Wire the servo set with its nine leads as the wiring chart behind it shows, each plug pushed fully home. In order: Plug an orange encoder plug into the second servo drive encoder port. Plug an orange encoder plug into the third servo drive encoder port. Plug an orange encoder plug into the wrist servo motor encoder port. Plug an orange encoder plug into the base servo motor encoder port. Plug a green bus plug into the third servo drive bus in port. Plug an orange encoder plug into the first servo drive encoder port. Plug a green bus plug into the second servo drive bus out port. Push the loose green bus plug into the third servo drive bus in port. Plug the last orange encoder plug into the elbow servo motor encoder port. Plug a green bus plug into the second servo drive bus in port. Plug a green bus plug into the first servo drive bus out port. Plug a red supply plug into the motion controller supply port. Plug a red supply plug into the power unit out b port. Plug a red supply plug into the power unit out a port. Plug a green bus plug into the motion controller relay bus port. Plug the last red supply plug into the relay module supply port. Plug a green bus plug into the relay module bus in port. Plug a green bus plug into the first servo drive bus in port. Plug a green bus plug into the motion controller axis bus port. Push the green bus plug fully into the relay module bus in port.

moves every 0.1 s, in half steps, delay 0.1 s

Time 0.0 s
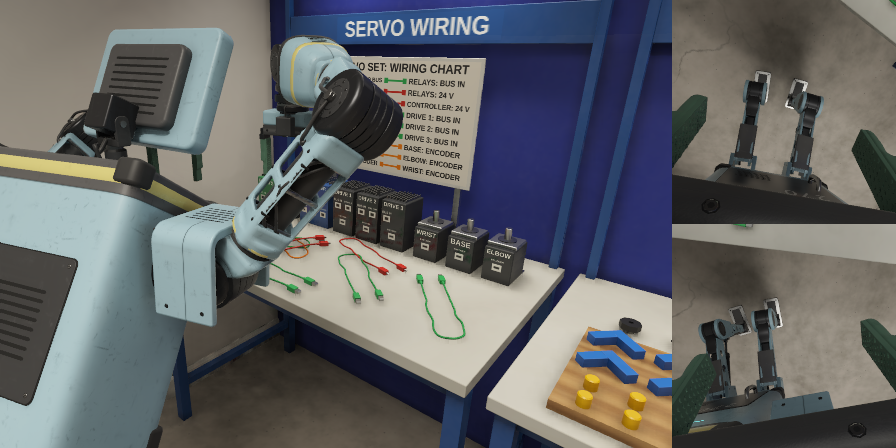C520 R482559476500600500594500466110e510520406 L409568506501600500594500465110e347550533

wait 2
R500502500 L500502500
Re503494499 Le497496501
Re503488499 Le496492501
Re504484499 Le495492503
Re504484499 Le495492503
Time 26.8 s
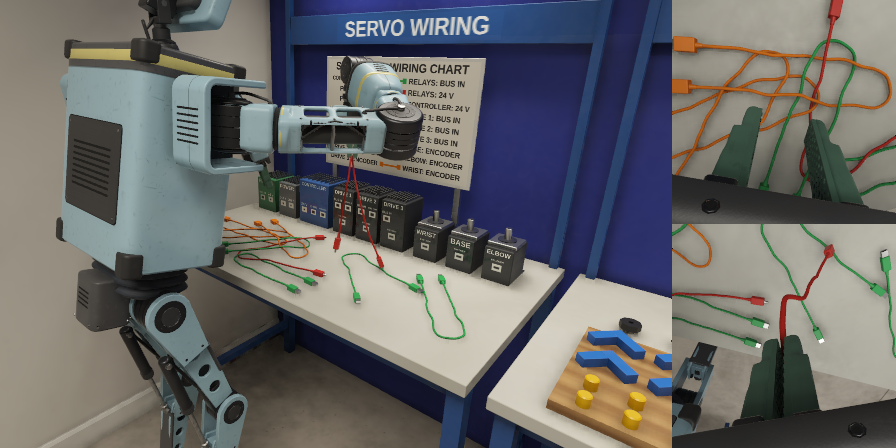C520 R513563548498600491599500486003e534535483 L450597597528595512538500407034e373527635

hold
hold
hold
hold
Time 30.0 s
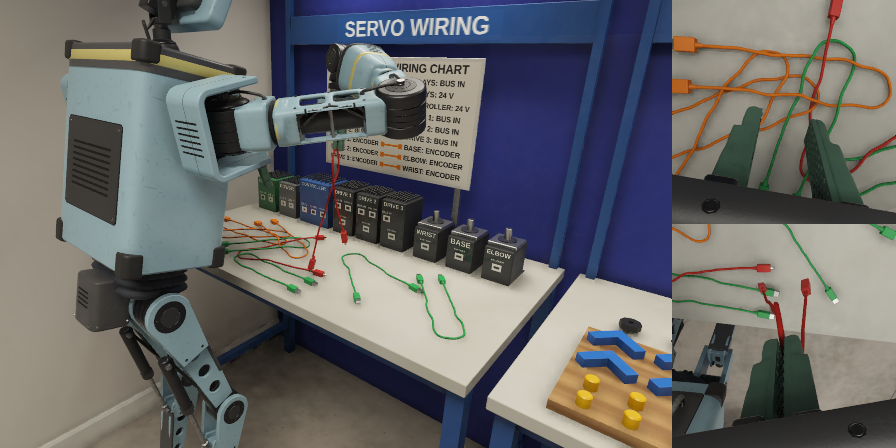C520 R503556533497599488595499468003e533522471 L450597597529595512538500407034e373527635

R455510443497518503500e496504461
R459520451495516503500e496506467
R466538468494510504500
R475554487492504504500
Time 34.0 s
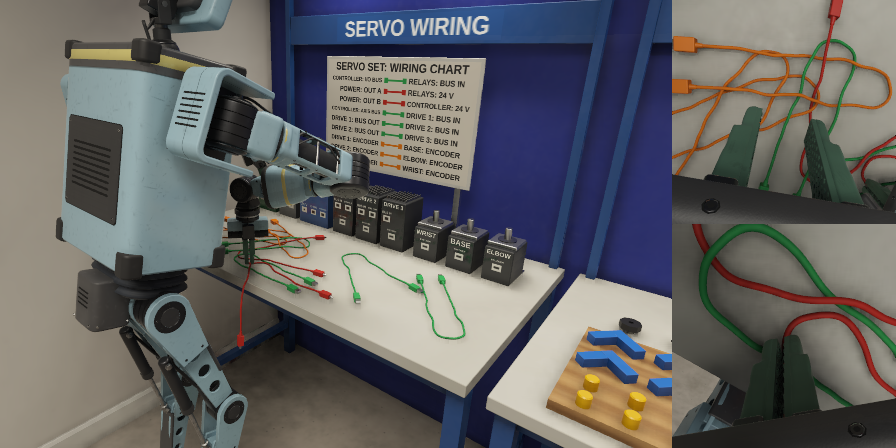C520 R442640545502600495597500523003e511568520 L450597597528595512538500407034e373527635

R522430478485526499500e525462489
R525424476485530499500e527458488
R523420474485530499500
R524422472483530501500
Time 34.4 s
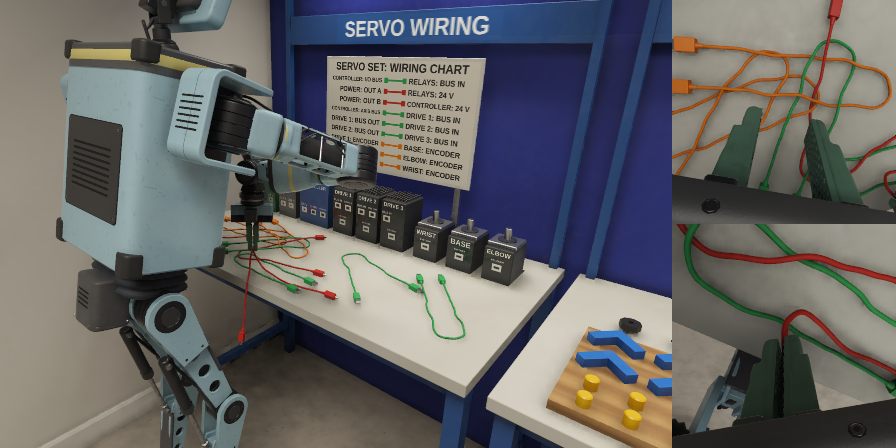C520 R446626540500599486600500505003e517561517 L450597597529595512538500407034e373527635

R525422475485526501500
R528422473487520500500
R530424472491514501500
R530426472493510502500
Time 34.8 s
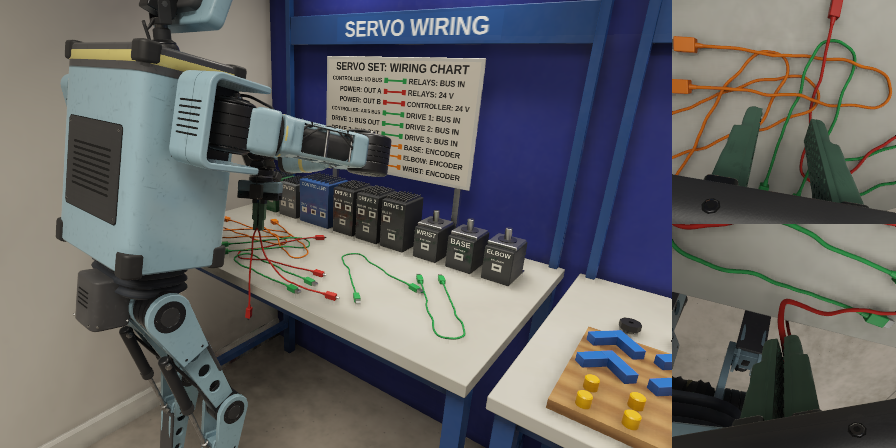C520 R452609534496597477599500485003e523553512 L450597597528595512538500407034e373527635

R532424473494508500500
R534426473494506500500
R534426473496504501500
R532426473496504501500
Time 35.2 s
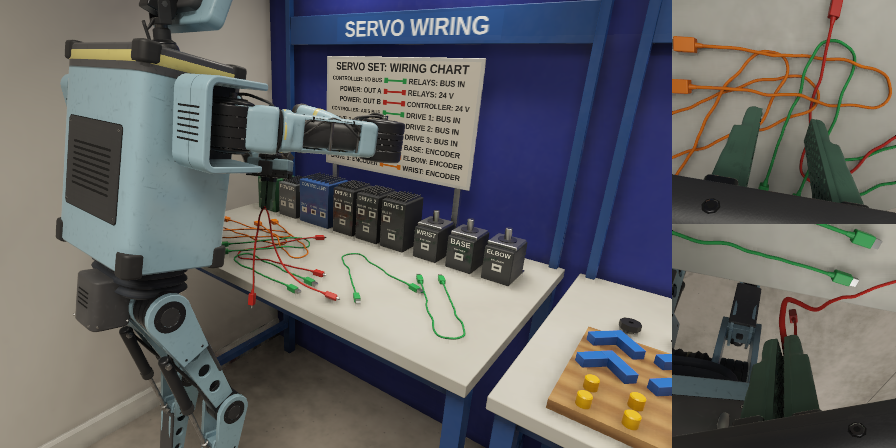C520 R459593528494596473598500479003e529543503 L450597597529595512538500407034e373527635

R534430473496500501500e515450454
R533436475496494501500
R531450483497484501500
R528468492500476500500e502470482
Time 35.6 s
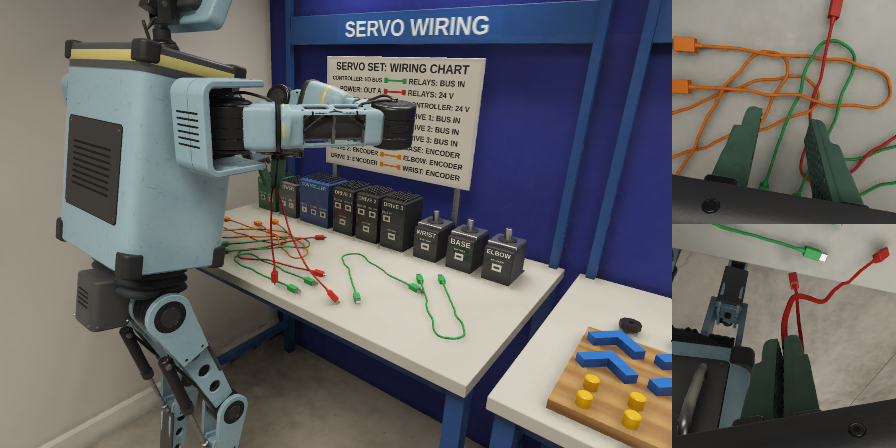C520 R467577522494595471598500479003e532532493 L450597597529595512538500407034e373527635

R524480497500472500500e499464489
R521484501500470500500e499472496
R519486500500470500500e499478496
R519488500501472498500e501472492
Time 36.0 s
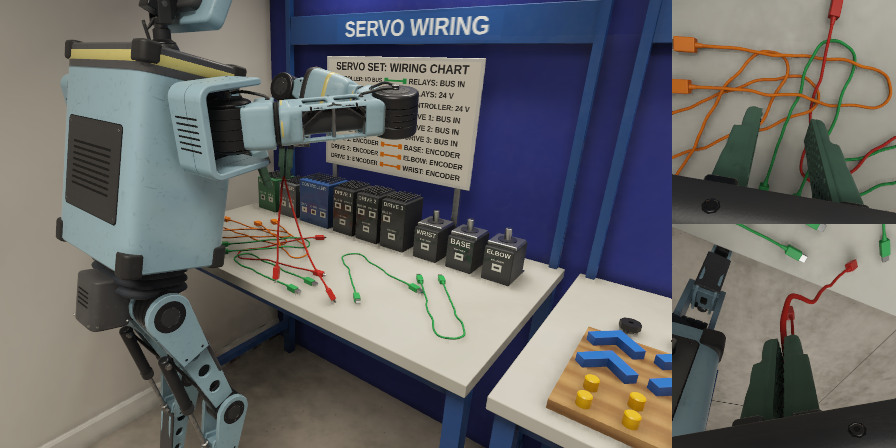C520 R472572521499595470600501499003e533526489 L450597597528595512538500407034e373528635

R521488501503472499500e497466489
R519488500502472501500e498470487
R517488499502474501500e498478487
R515490501500478500500e500480487
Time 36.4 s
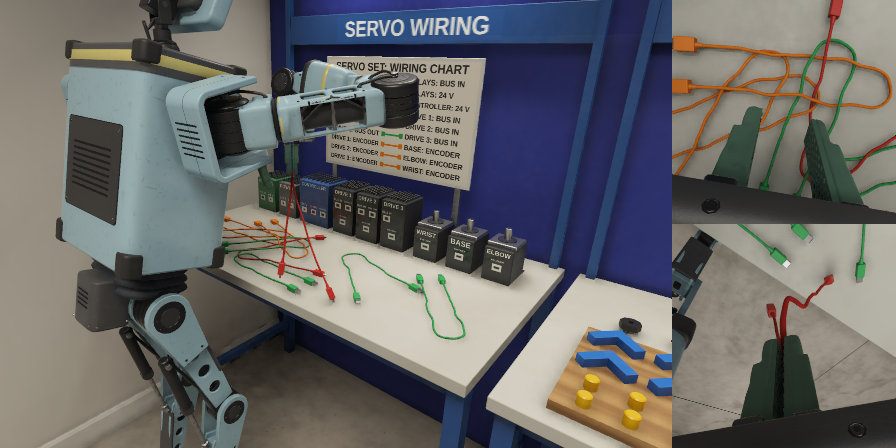C520 R476569521506596471598500521003e532520487 L450597597528595512538500407034e373528635

R510494501500486500500e497486495
hold
hold
hold
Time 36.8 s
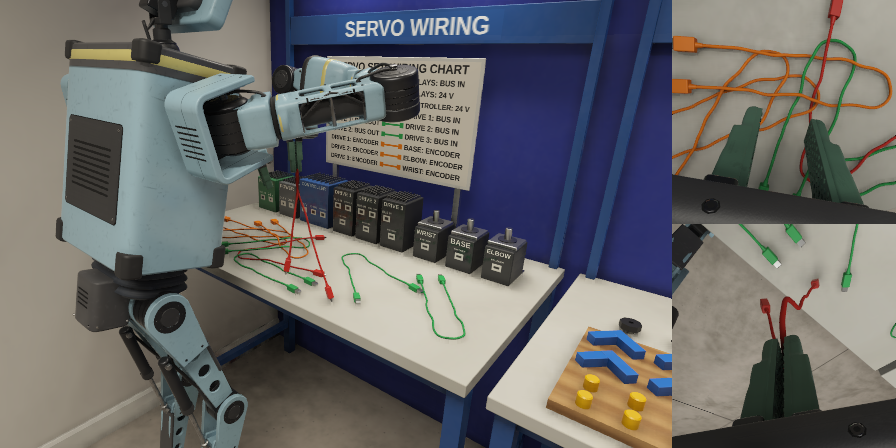C520 R479567521509596472595500532003e532517485 L450597597528595512538500407034e373528635

hold
hold
hold
hold
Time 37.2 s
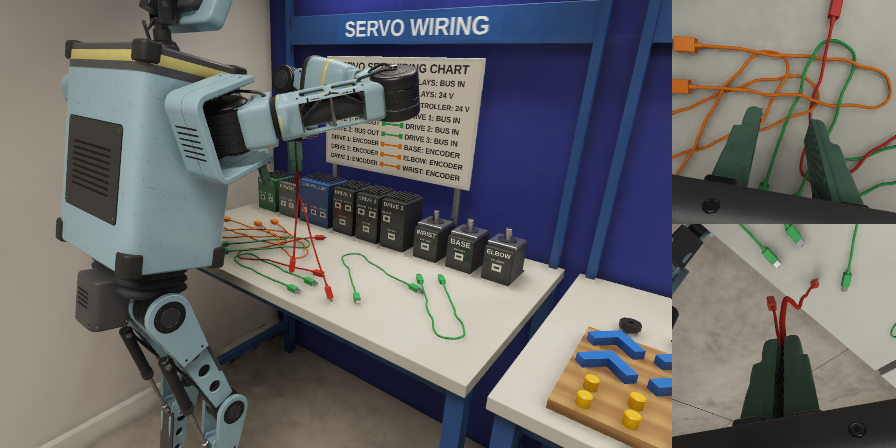C520 R479567521509596472595500532003e532517485 L450597597528595512538500407034e373527635

hold
hold
hold
hold
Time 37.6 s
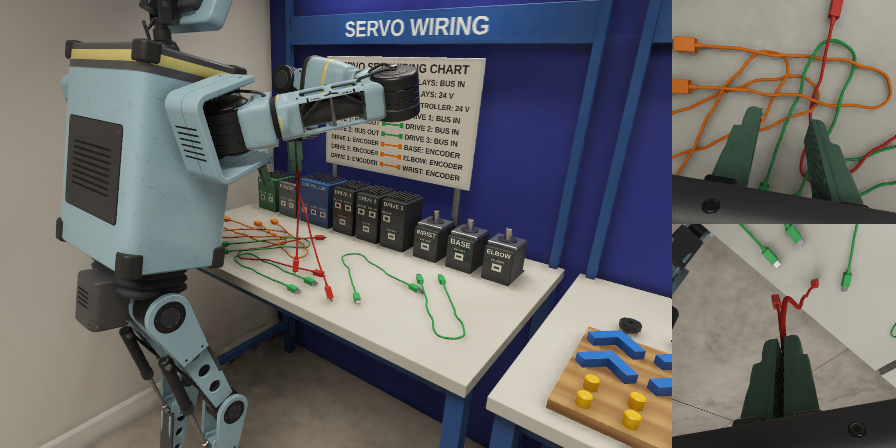C520 R479567521509596472595500532003e532517485 L450597597528595512538500407034e373527635

hold
hold
hold
hold
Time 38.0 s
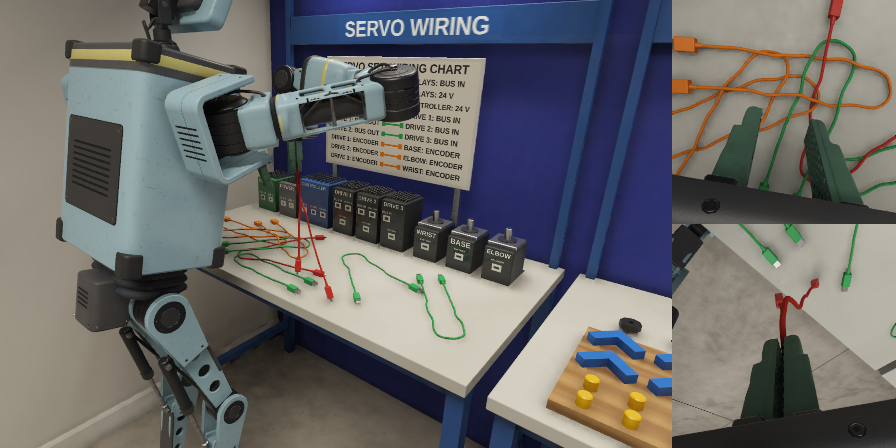C520 R479567521509596472595500532003e532517485 L450597597528595512538500407034e373528635

hold
hold
hold
hold
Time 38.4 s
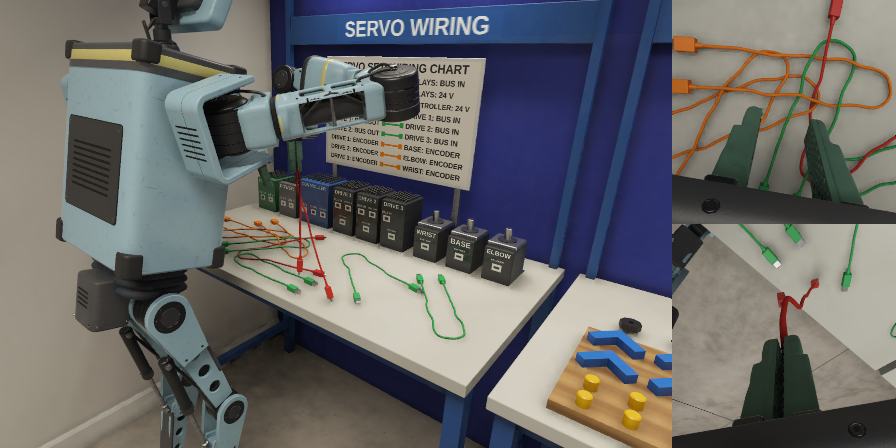C520 R479567521509596472595500532003e532517485 L450597597528595512538500407034e373528635

hold
hold
hold
hold
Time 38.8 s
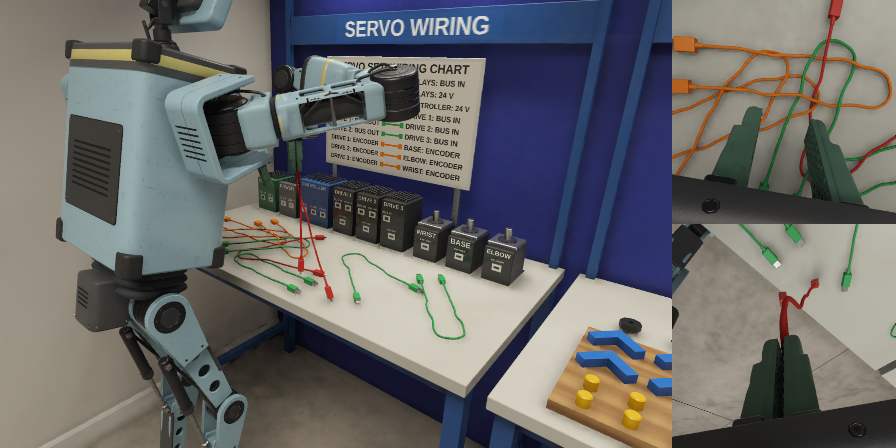C520 R479567521509596472595500532003e532517485 L450597597528595512538500407034e373528635

hold
hold
hold
hold
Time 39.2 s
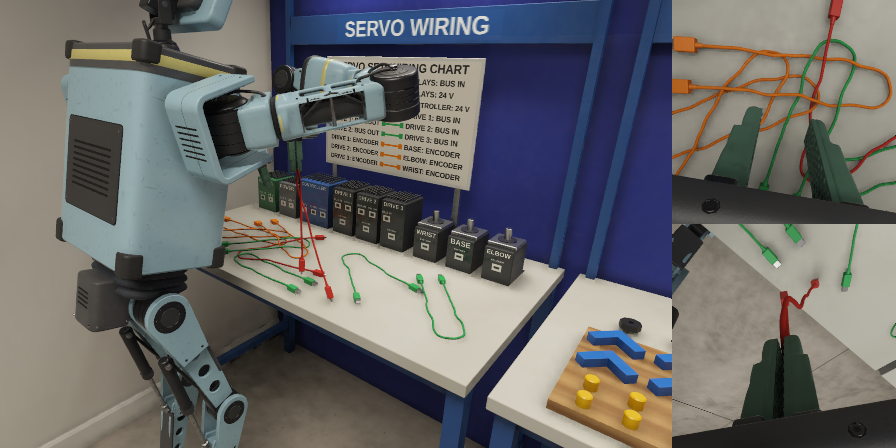C520 R479567521509596472595500532003e532517485 L450597597528595512538500407034e373528635

hold
R515502494500504500500
R529502488500508500500
R537502485500510500500
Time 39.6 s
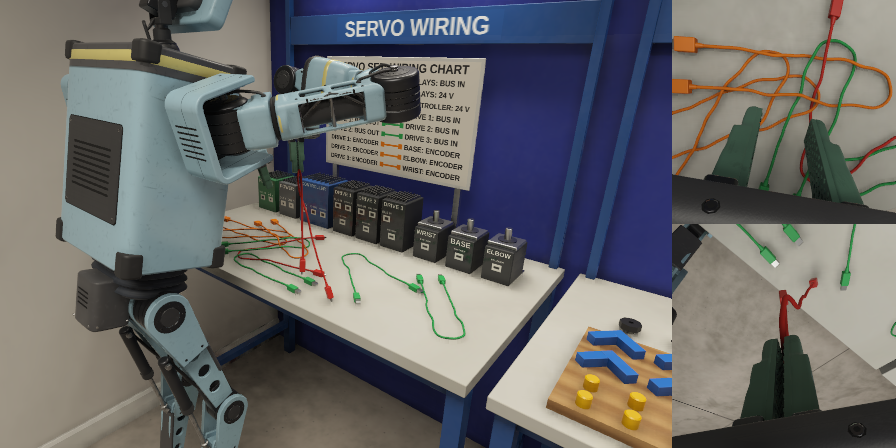C520 R481568521508596472595500530003e532518484 L450597597528595512538500407034e373527635

R537502483499510497500
R537504485499512497500
R536504487500510500500
R529512488500508500500
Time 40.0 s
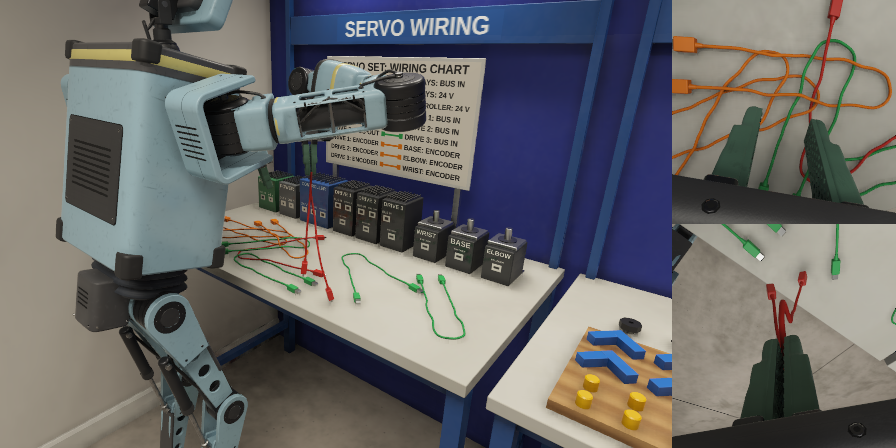C520 R489568517507596471598500522003e533520474 L450597597529595512538500407034e373528635

R521524492500506500500
R509532497
R499534502
R489538509501498498500
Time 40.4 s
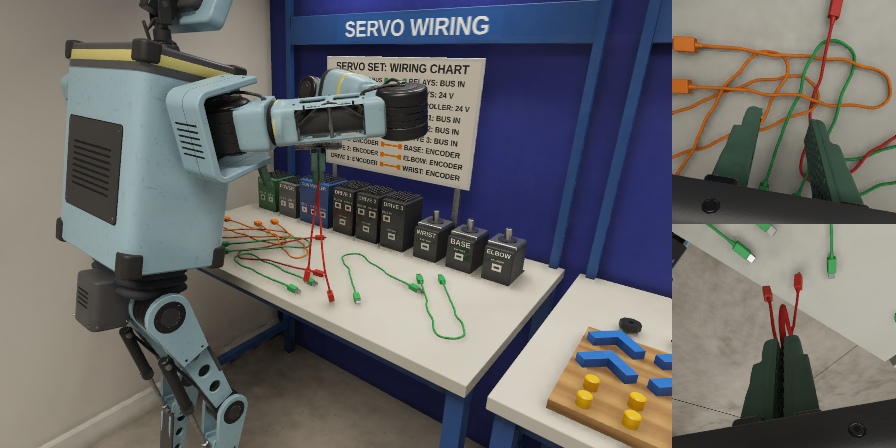C520 R492574516505596471598500518003e534524468 L450597597528595512538500407034e373528635

R478544516501496498500
R464546526500494500500
R455546534500492500500e499512573
R451544534500492500500e495512580
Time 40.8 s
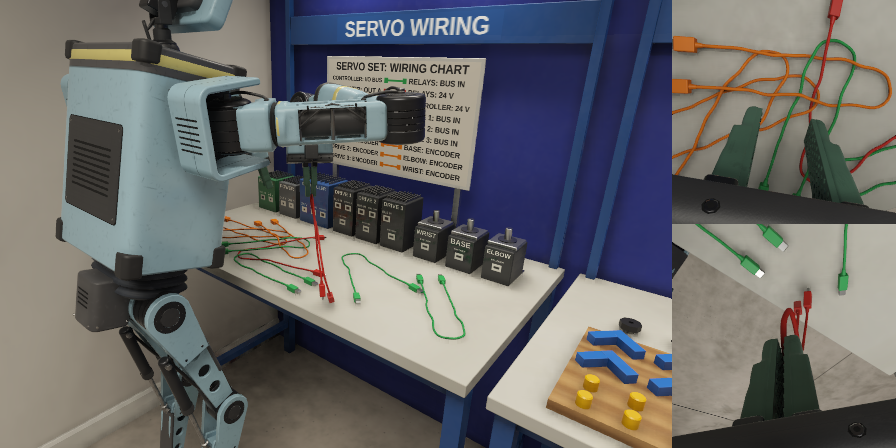C520 R486583520507596471598500522003e534528476 L450597597528595512538500407034e373528635

R449544534500492500500e491520579
R451546534500492500500e487526578
R451548534502492501500
R451552532503492503500
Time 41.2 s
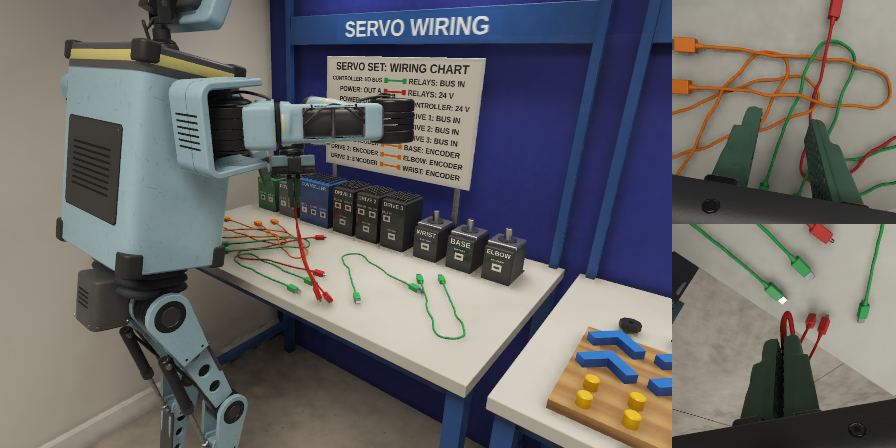C520 R475594528509595472596499528003e532532494 L450597597529595512538500407034e373527635

R453552533506490502500
R454556531506490502500
R455558529508490502500
R455560529510492503500
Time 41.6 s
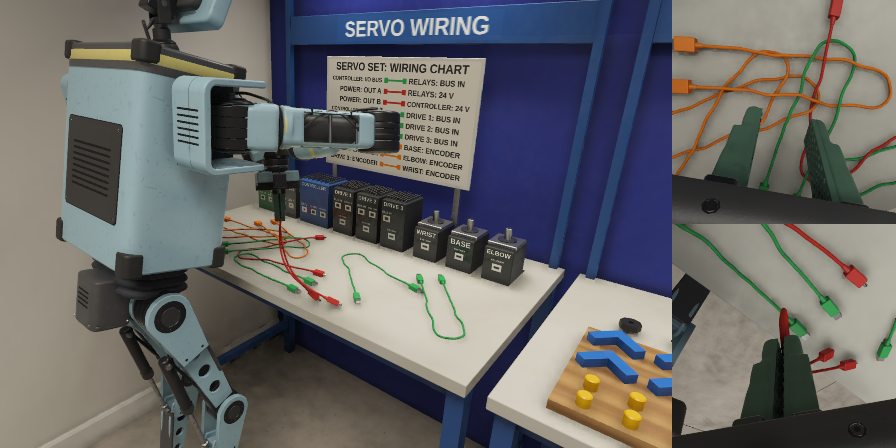C520 R465606535509596475594500535003e527540508 L450597597528595512538500407034e373527635

R455562527510492503500
R456562525509490505500
R458562526511490506500e470538532
R462562525511492506500
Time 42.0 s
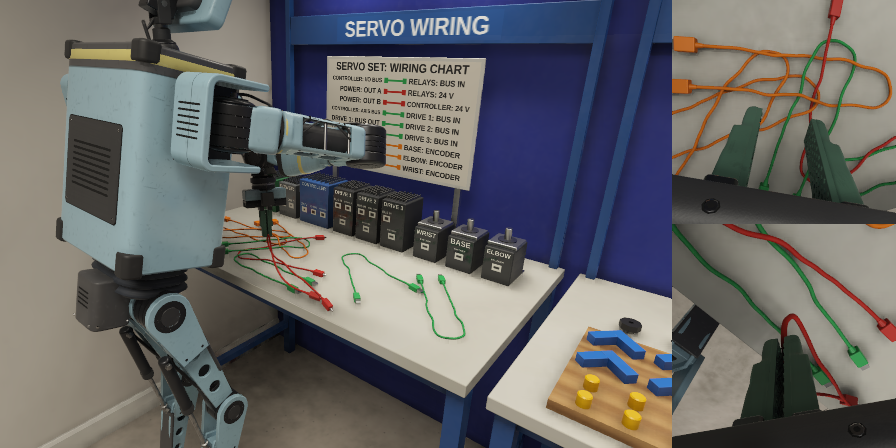C520 R455619541508598483591500541003e520550517 L450597597528595512538500407034e373527635

R468560521511494506500
R475556517511494504500
R480556517510494503500
R483552513509496505500
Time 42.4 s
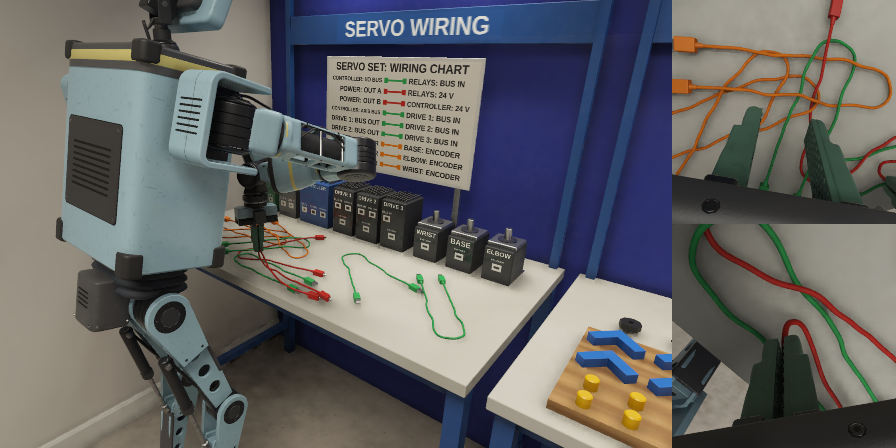C520 R448633546505599491589499546003e515559521 L450597597528595512538500407034e373527635

R486544510509498505500
R494526506
hold
R499500502
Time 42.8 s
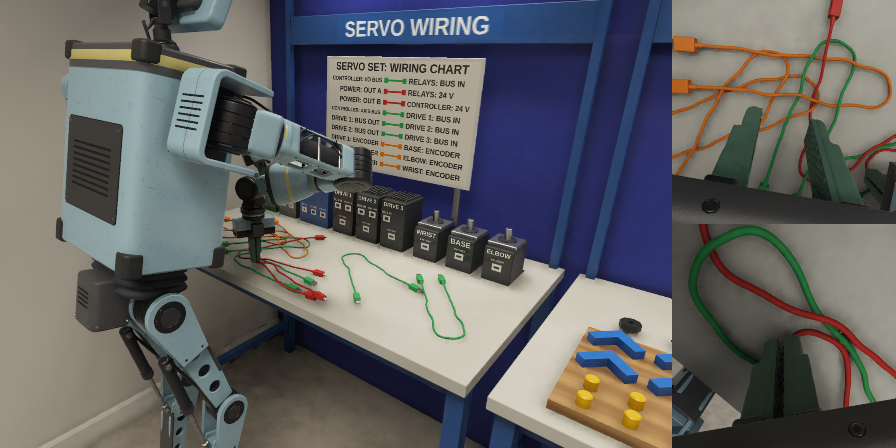C520 R446640547503600495588500547003e513565521 L450597597528595512538500407034e373527635

hold
R500500500500500500519
hold
hold
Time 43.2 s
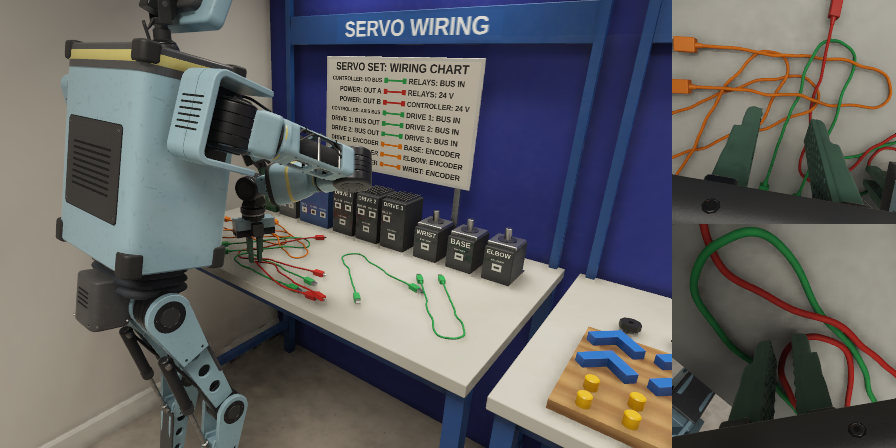C520 R446640548503600495588500547021e513565521 L450597597528595512538500407034e373527635

hold
R500494500
R500470500502500501500
R504440506505500504500
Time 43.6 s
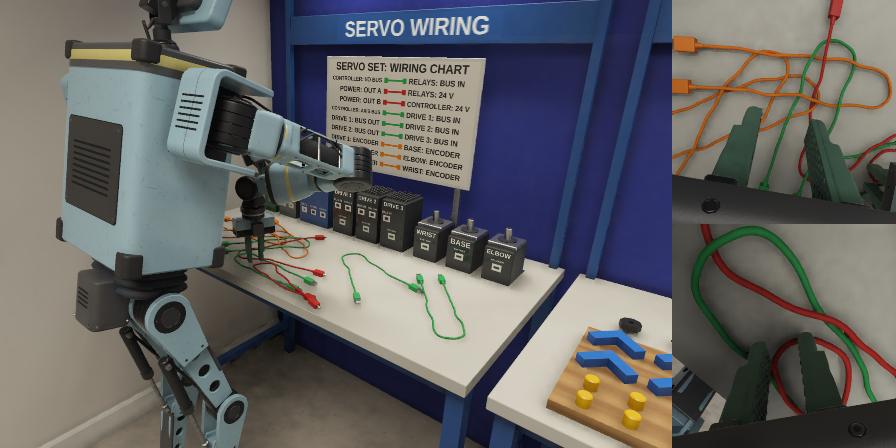C520 R446639547503600495588500547022e513565521 L450597597528595512538500407034e373527635

R518420523518500510500e538448475
R531416540530500516514e553442448
R534430543534500518500
R531450535529500516500
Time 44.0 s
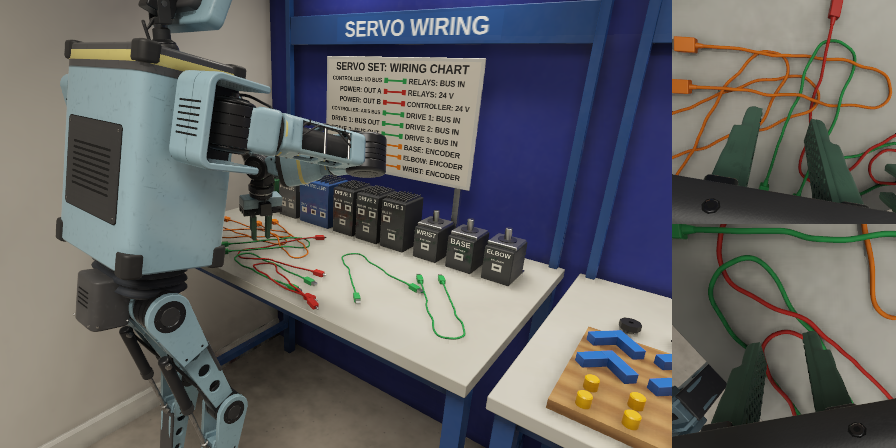C520 R450622553494599512588500547036e521555515 L450597597529595512538500407034e373527635

R517474520516500509500
hold
R499500502502500501500
hold
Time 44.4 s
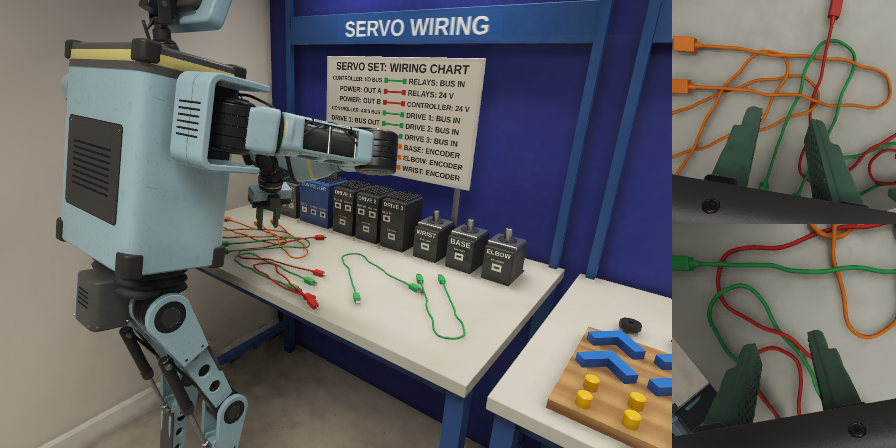C520 R453617557488597522588500548036e526551506 L450597597528595512538500407034e373527635

hold
R527492488500510500500
R558482477500520500500
R584474469502528501500
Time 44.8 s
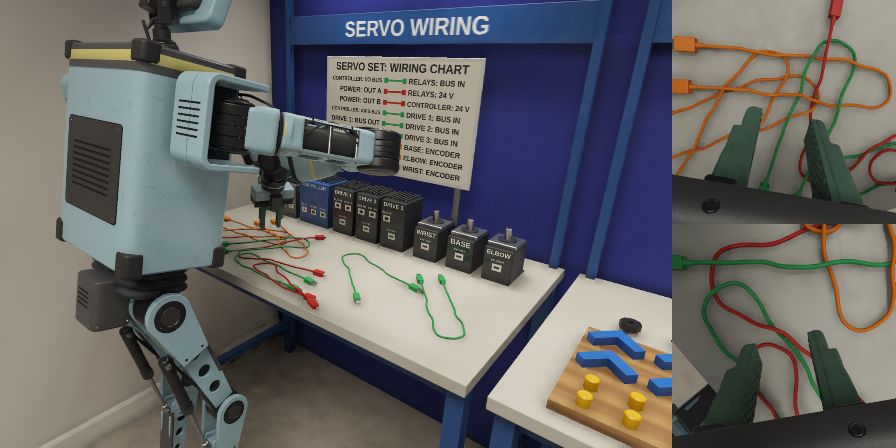C520 R457616555489597523590500543036e527551503 L450597597528595512538500407034e373527635

R599470461502534501500
R609468458502538501500e524460377
R611466458502538501500e511458375
R613466457501538498500
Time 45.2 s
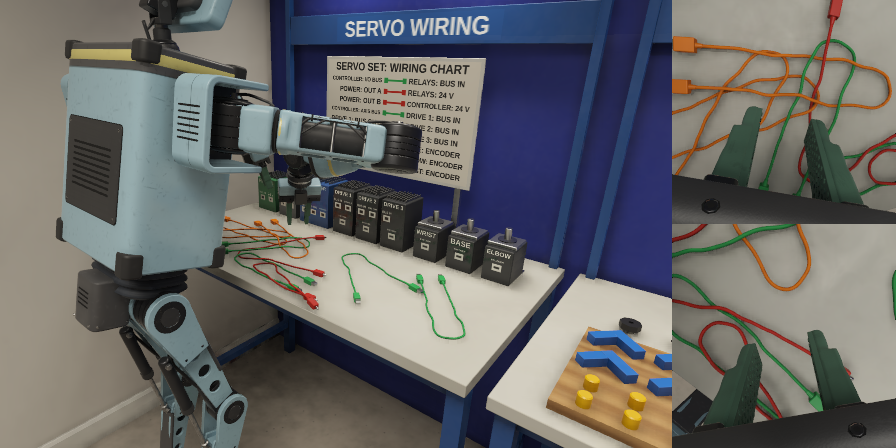C520 R479609547495596527598500518036e534544479 L450597597528595512538500407034e373527635

R614466455501540498500
R612468455502540501500
R613466457503538499500
R613466457501538498500
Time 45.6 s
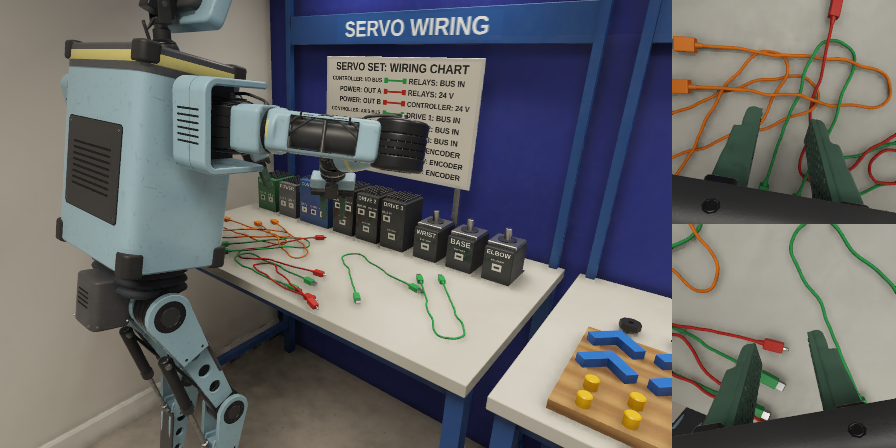C520 R504602537503596529599500488036e531538453 L450597597528595512538500407034e373527635

R614466455501538498500
R609466456503538499500
R604468458503536499500
R585474467501530498500
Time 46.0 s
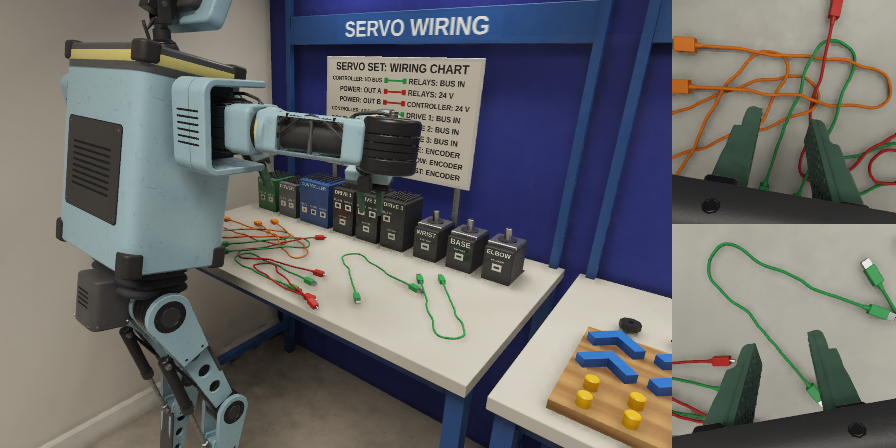C520 R529594528512595528592500460036e525535436 L450597597529595512538500407034e373527635

R560482478501520498500
R532492487500510500500
R510498495500504500500
R500500500
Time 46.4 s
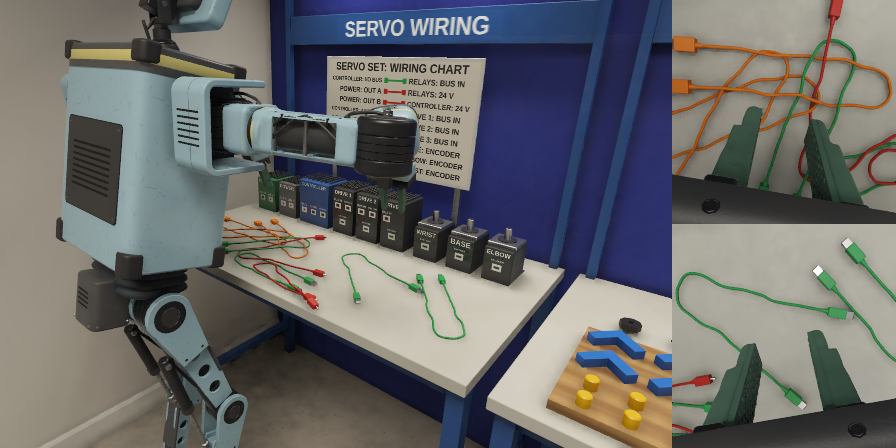C520 R540591523515595526586500449036e523534432 L450597597528595512538500407034e373527635

hold
hold
B500496500
B500489500
B500482500
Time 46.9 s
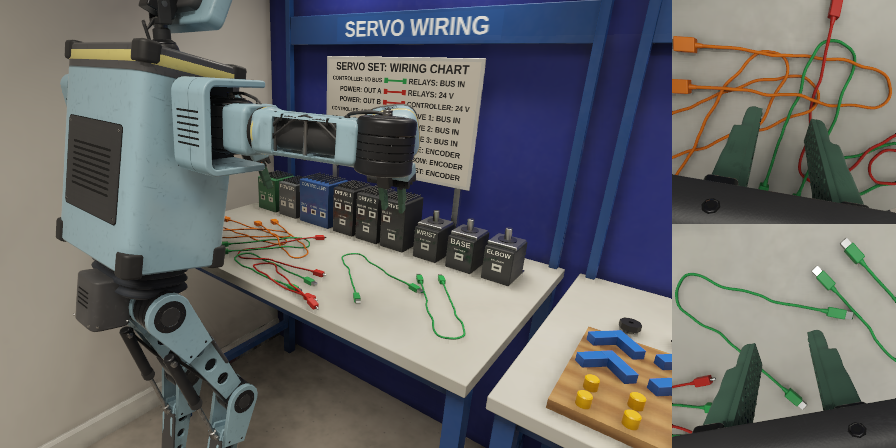C520 R540591523516595526586500449036e523534431 L450597597529595512538500407034e374527635

R503502497500500500500 B500476500
B499471500
B499468500
B500468500
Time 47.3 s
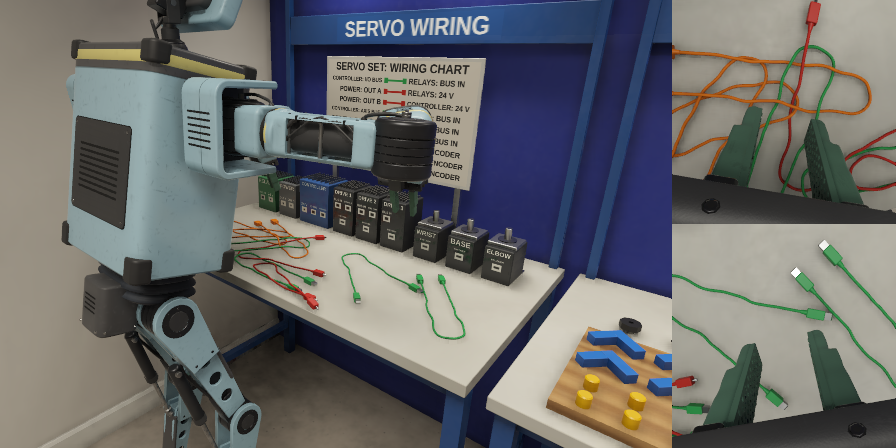C520 R548591517516595526586500449036e531534425 L458597590529595512538500407034e381527628

B500469500
B500473500
R500500500 B500477500
B500483500
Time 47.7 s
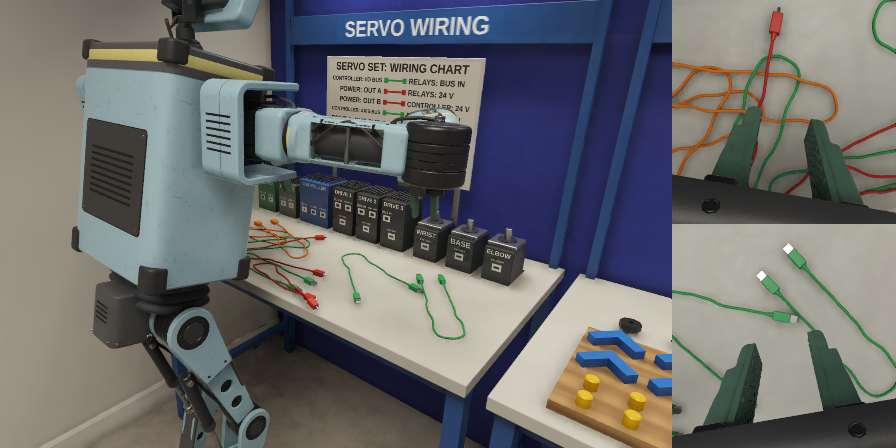C520 R558591508516595526586500449036e541534416 L469597581528595512538500407034e392527620

B500490500
hold
hold
L488508517501484498505 B500500500
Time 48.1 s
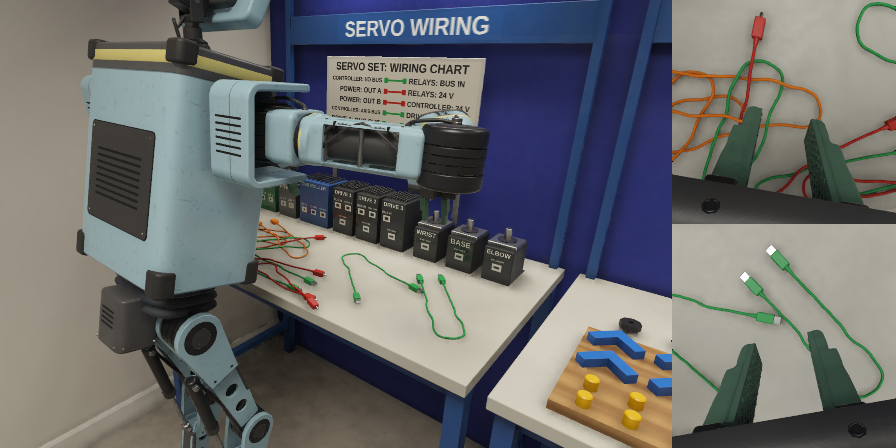C520 R563591504516595526586500449036e545534413 L473597578528595512538500407034e396527617

L479516531501468496500
L471522543504454495500
L463526555504444495500
L457530562504438495500e471520505
